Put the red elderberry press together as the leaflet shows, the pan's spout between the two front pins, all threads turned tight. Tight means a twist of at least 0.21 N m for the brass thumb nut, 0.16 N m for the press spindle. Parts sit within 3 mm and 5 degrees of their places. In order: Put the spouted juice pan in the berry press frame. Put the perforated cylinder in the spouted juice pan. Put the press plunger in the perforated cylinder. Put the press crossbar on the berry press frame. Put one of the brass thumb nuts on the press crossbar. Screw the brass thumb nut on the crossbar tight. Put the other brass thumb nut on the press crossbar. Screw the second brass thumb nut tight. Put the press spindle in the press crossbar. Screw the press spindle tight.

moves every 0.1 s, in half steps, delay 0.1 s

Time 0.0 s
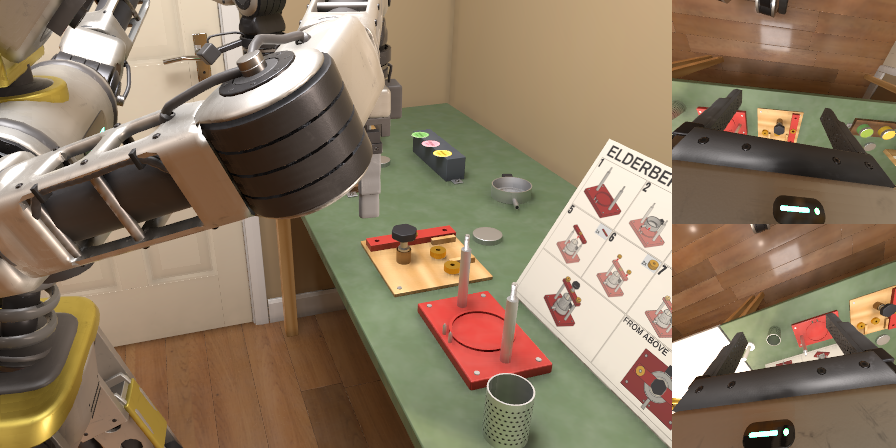C528 R507577407500600500484500599110e495534337 L473587481500600500484500599110e418522527

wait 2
R497500503503502501500
R492502506507504506500
R485502511511506511500e497498493
R480502515512510514500e494492490
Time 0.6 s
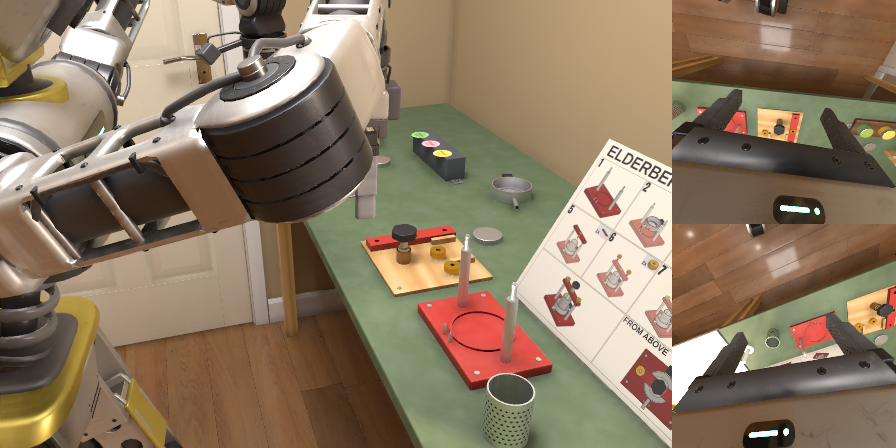C528 R505577408497600503486496599110e495535336 L473587481500600500484500599110e418522527

R474498520516514517500e494494485
R469496524522518521500e494498481
R467492529526522526500e493498477
R464486533528526530500e492500475
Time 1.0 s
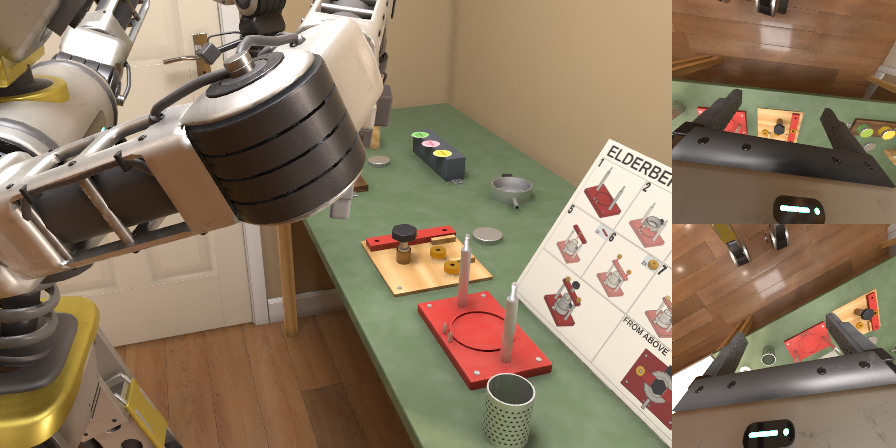C528 R499576413482596521502479598110e493534332 L473587481500600500484500599110e418522527

R463478537530530535500e489496474
R463468541532536541500e488496470
R468456544533542547500e487498469
R479444543534548551500e484498468
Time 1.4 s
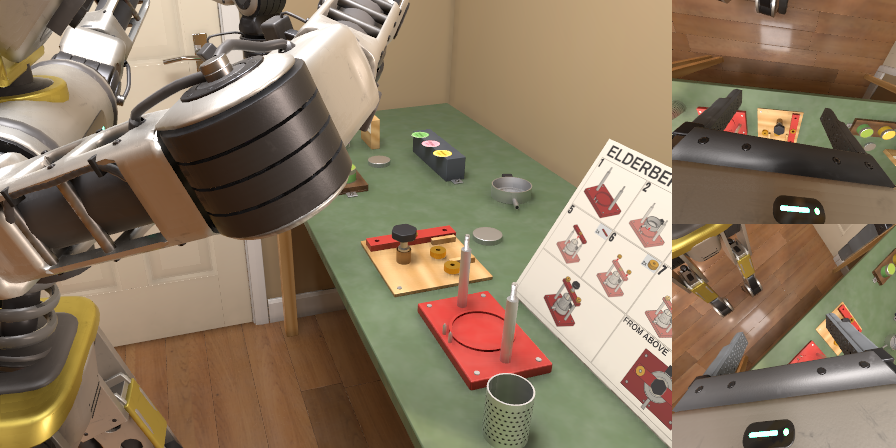C528 R492571421467583544530465589110e492533328 L473587481500600500484500599110e418522527

R492434542535552557500e483500464
R506426541535558563500e480498463
R527418534535564568500e479502461
R549414525535568572500e479506459
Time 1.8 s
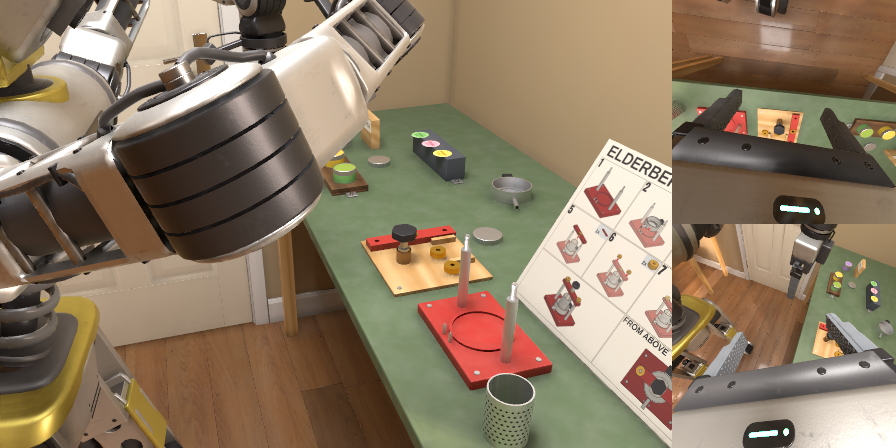C528 R492554430464547581581473552110e487532318 L473587481500600500484500599110e418522527

R572416511536570576500e477506460
R595426493535572583500e474504459
R615442474535574587500e472506460
R627460451533578590500e470508460
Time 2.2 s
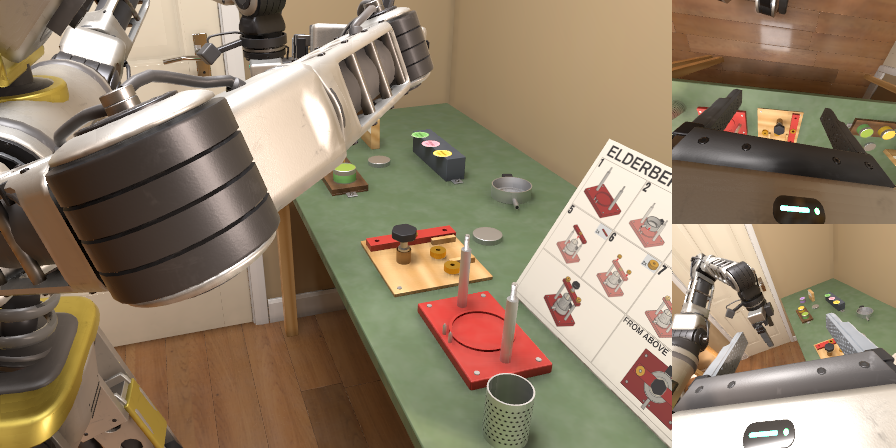C528 R508540430491514599598516507110e483533312 L473587481500600500484500599110e418522527

R634486431531578593500e470512460
R631514410531578595500e470512460
R624546392530578598500
R603576379528578599500
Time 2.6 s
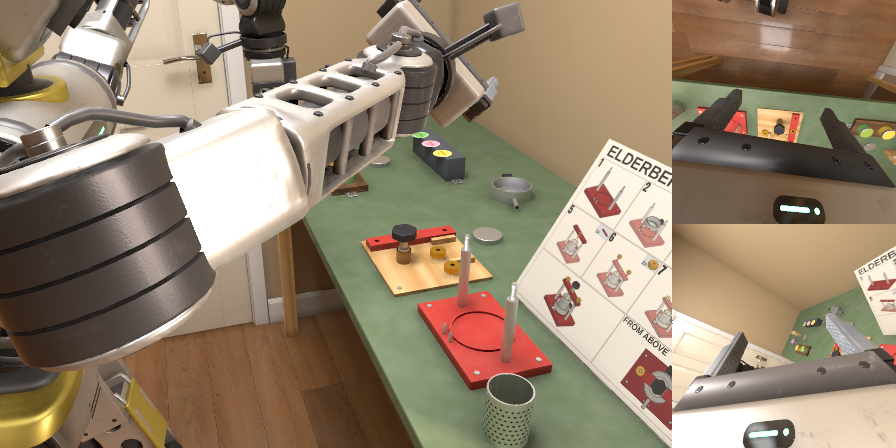C528 R539541411548506587546583468110e475535302 L473587481500600500484500599110e418522527

R578600370527576599500
R548620367524574598500
R519628369521572595500
R488632377516570591500
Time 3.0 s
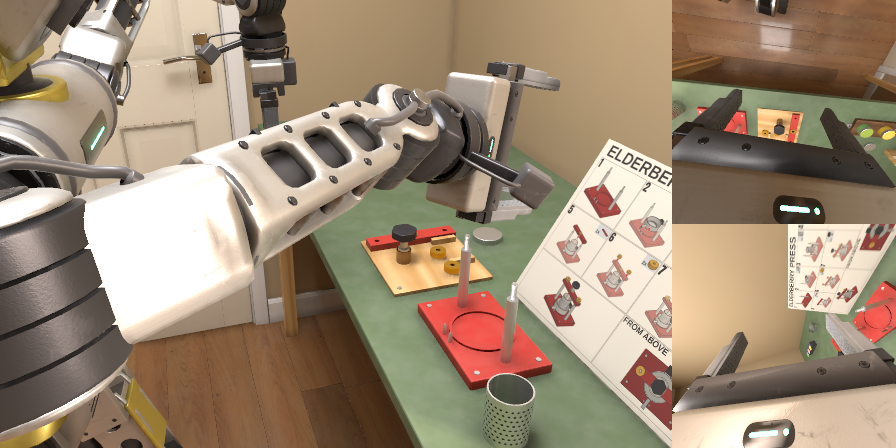C528 R551565383573540556464591483110e468538295 L473587481500600500484500599110e418522527

R465624385510564585500
R448610396505558578500
R437592407500552572500
R432574416497546564500
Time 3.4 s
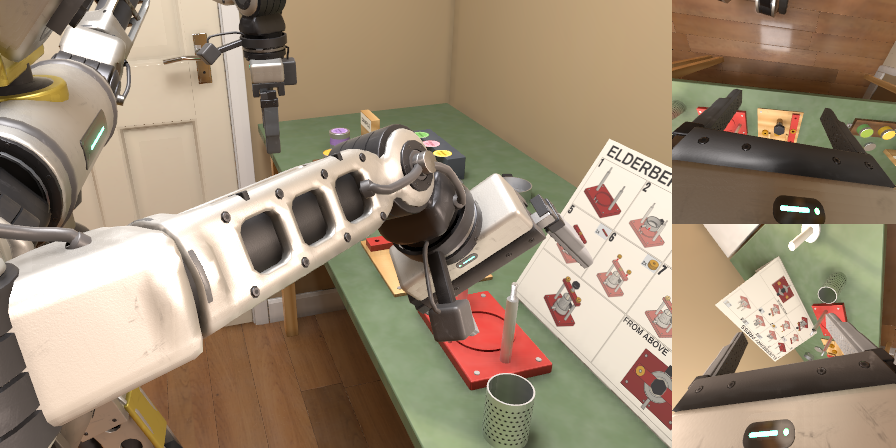C528 R542587363560573532421560511110e464542291 L473587481500600500484500599110e418522527

R433556424494538557500
R438540430490532550500
R443528437489528541500
R449518446489524537500
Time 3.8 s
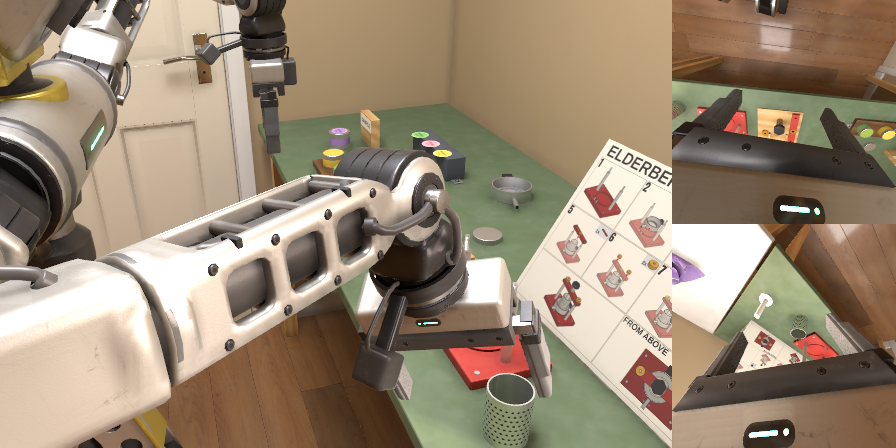C528 R528598347532594514409526533110e460545288 L473587481500600500484500599110e418522527

R456510451490520532500
R461504458490516528500
R466500465490512524500
R471498471493510520500
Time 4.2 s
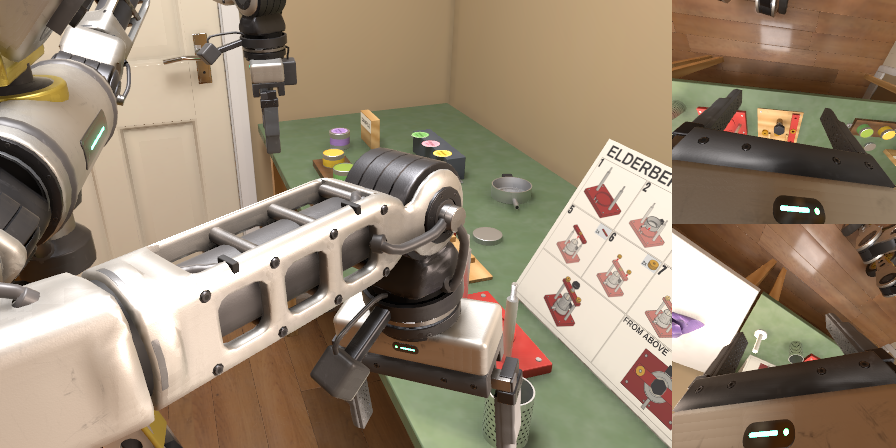C528 R519600337511599505411508544110e458546287 L473587481500600500484500599110e418522527

R477498477494508516500
R484498483496506510500
R489500489497502508500
hold
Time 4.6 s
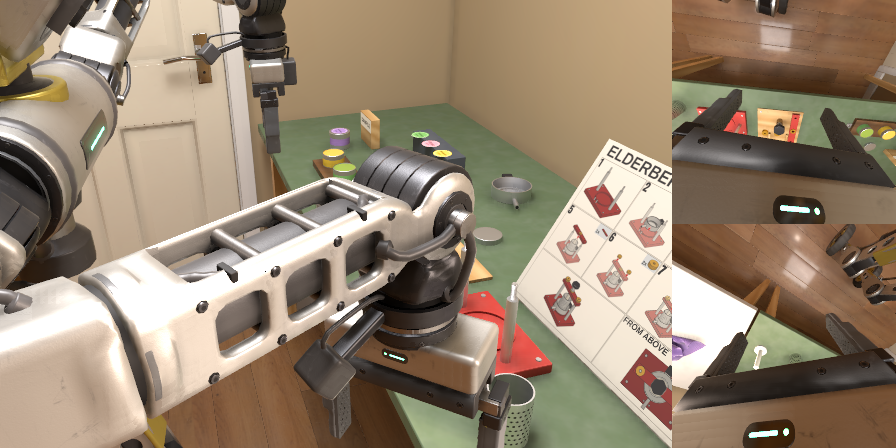C528 R514599332501600500413500549110e458546287 L473587481500600500484500599110e418522527

hold
R500500500
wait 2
B500500503
B501500511
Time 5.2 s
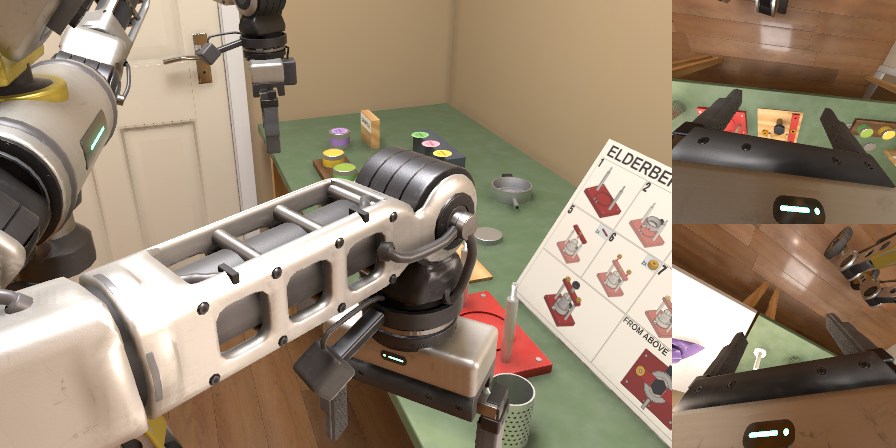C528 R514600332500600500413500549110e458546287 L473587481500600500484500599110e418522527

B502500524
R501500502 B504500536
R502500504 L499500503 B505500548
B505500557
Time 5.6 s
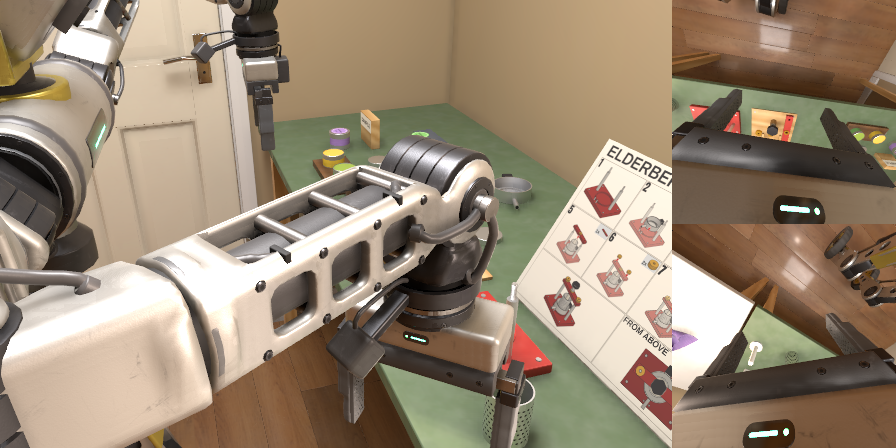C528 R521600341500600500409500541110e471546293 L468587486500600500476500597110e407522528

B506501566
B507501572
R501500502 B507500576
B507500578
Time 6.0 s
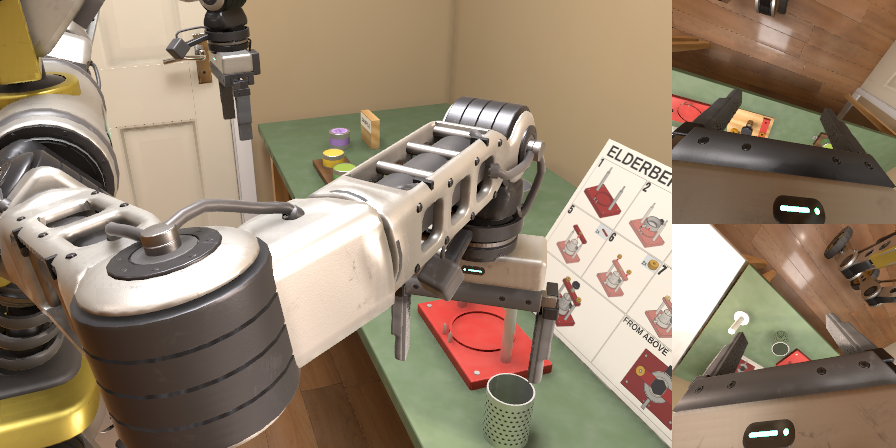C528 R532600363500600500403500525110e490546305 L455587497500600500460500592110e390522527

B507501578
L498500501 B507501576
B506500571
B506500565
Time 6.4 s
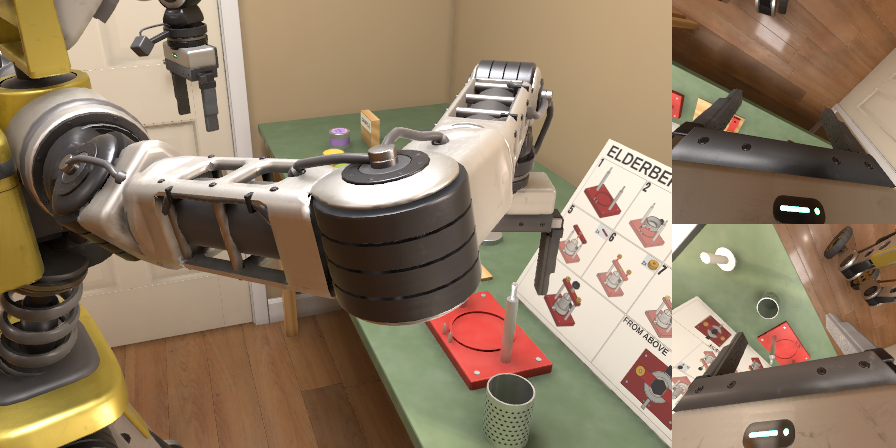C528 R542600394500600500400500502110e514546328 L436587507500600500440500580110e366522521

L501500497 B505500557
B504500547
B503500535
R501500497 B503500523
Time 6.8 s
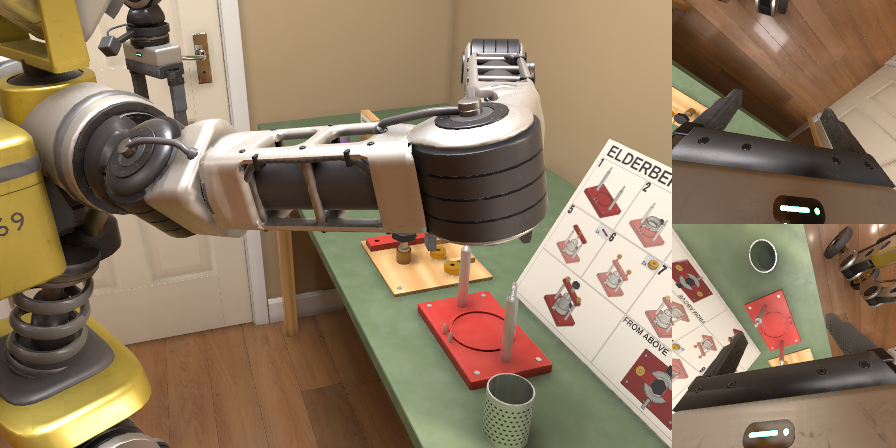C528 R544600420500600500401500484110e529546351 L419587511500600500426500567110e347522511

R501500497 L502500499 B502500511
R501500497 L503500501 B504500507
B510501513
B520501525
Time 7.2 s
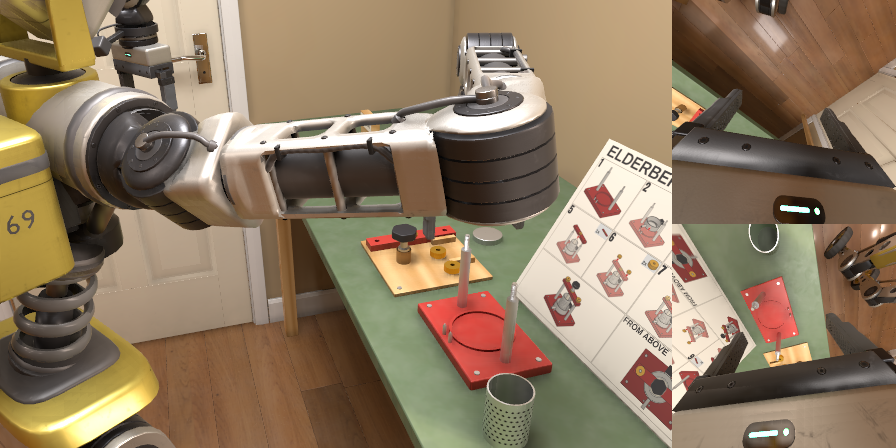C528 R544600425500600500402500480110e531546354 L417587512500600500424500565110e345522510

B529501537
B538501548
R502500504 L500500500 B545502557
R500500504 B551503564
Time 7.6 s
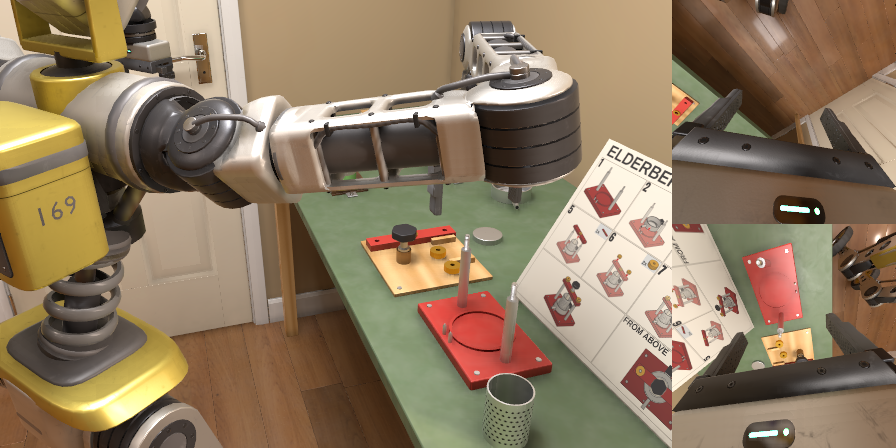C528 R550599452500600500405500468110e548546385 L413587522500600500416500555110e341522513

B555504570
B559504575
L498500501 B561504579
B562505580
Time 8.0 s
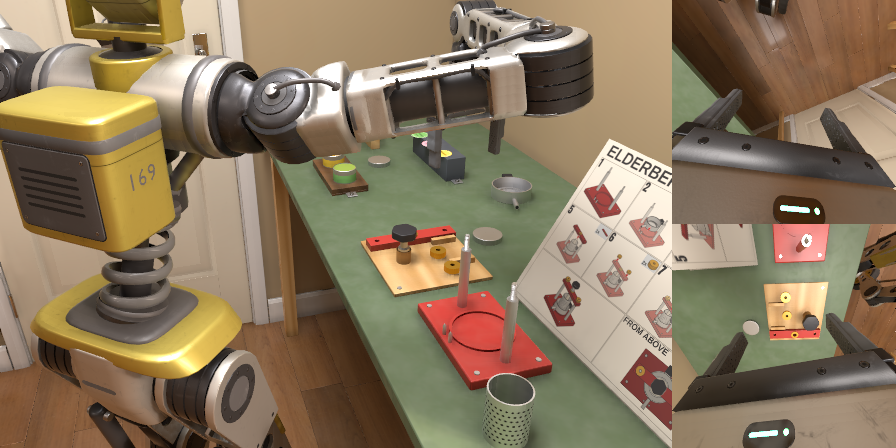C528 R552599500500600500414500449110e564546436 L403587539500600500407500536110e334522515

B562505579
B560504576
B557504572
B552503566
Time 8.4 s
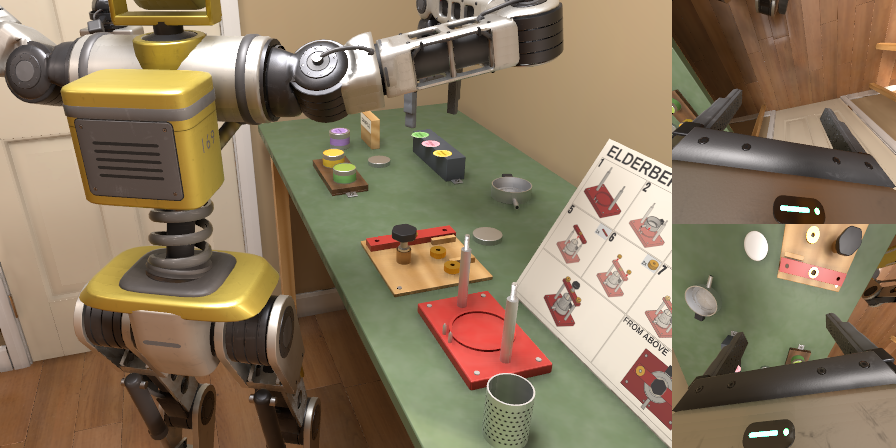C528 R542600551500600500428500431110e569546491 L388587555500600500401500513110e327522515

B546503559
B539502550
B532501540
B523500530
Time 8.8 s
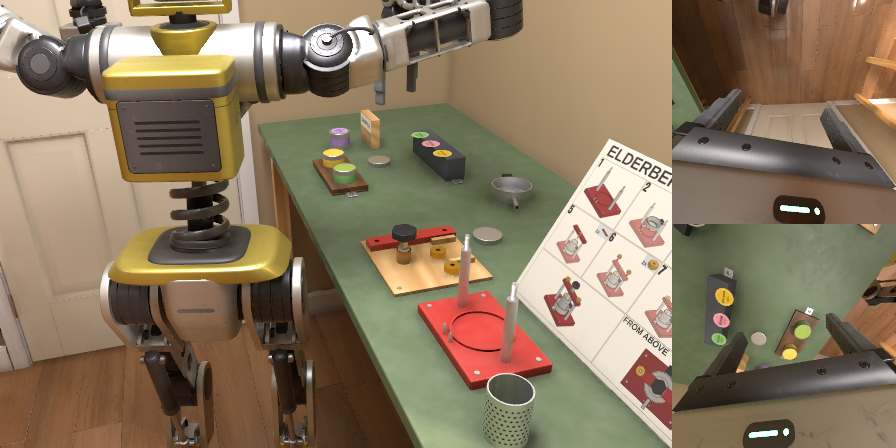C528 R529600583500600500439500420110e566546521 L376587563500600500400500498110e323522515

R503500497 L502500499 B514500518
B505500507
L502498499
hold
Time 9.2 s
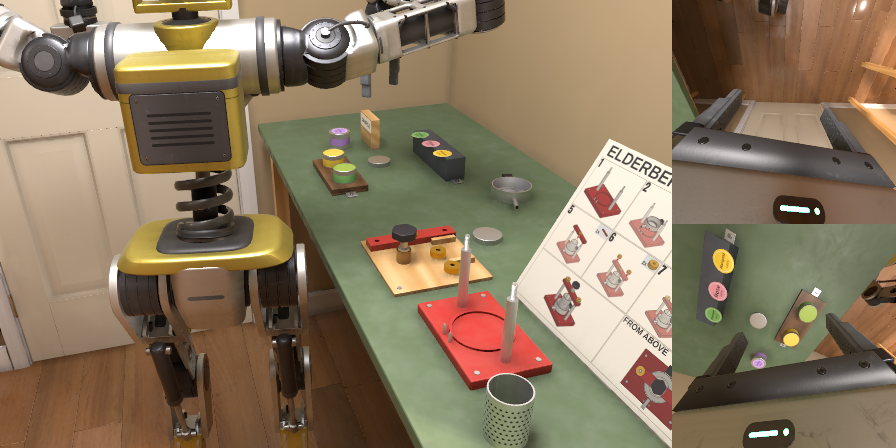C528 R523600595500600500444500417110e564546536 L371587566500600500400500492110e321522515

hold
R500500500
hold
hold
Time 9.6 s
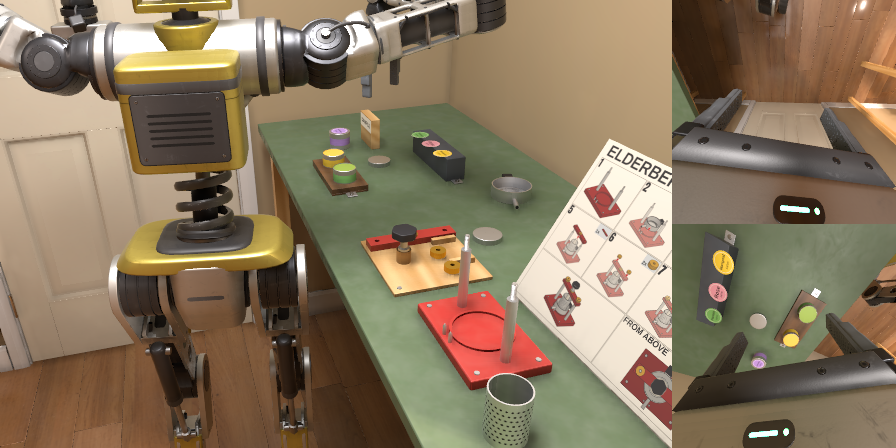C528 R523600594500600500444500417110e564546535 L371587566500600500400500492110e322522515

hold
R524510496500508500496
R552520494500518500488
R576528490500528500500
R591532490500532500493
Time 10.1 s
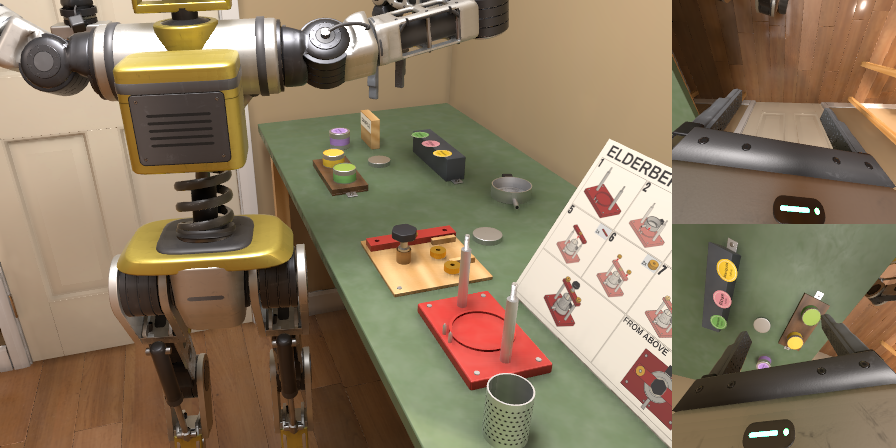C528 R528601594500600500439500420098e565549532 L371587566500600500400500492110e322522515

R601536488500534500500
R603538487500536500492
R605538486499538498500
R605538486499538498492
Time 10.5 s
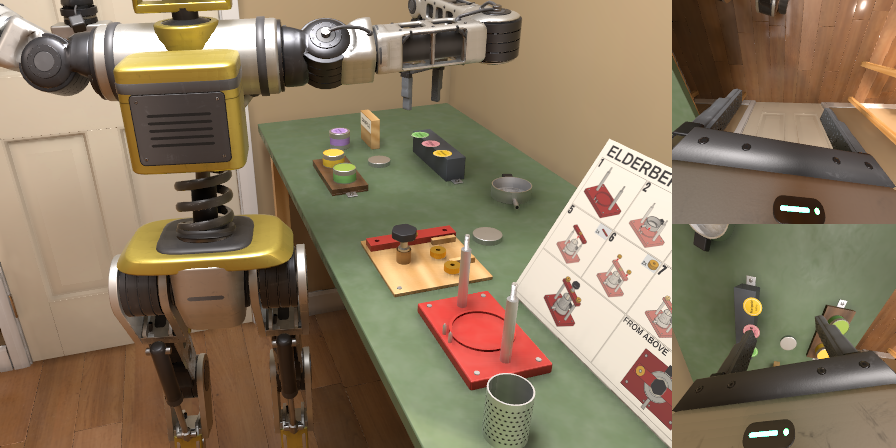C528 R549609591499600500421500438083e569558522 L371587566500600500400500492110e322522515

R604538489500536500500
R603540487500536500492
R603542487501536497500
R601544488501538497493
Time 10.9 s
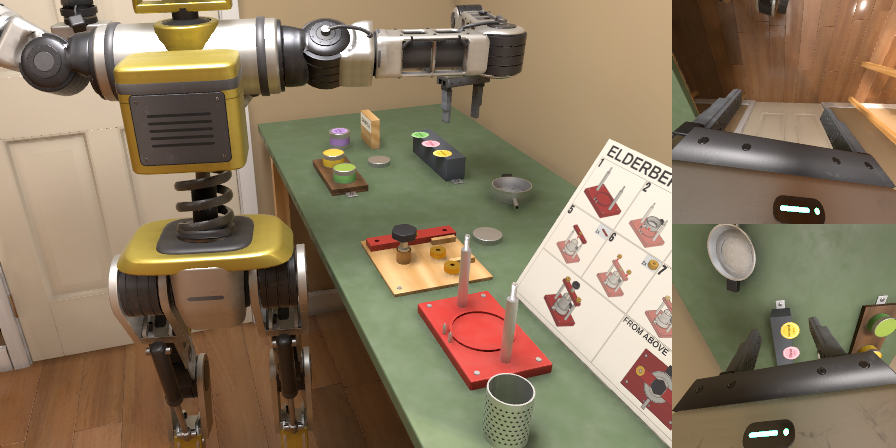C528 R571617589499600500408499462067e569562517 L371587566500600500400500492110e322522515

R596548490500538500500
R588556491500536500493
R569568493499534498500
R548574495501530497497
